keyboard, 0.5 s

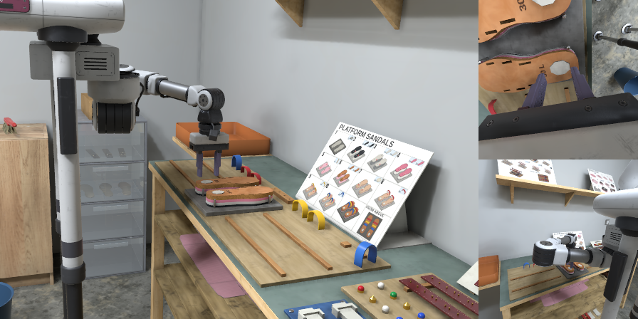R -72 420 1477, 0 100 -1, -92 0 -40, 43. Base. Camera 508, 1 25 97, 100 -6 0

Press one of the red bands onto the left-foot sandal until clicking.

> d44 r6 w93 q31 z28
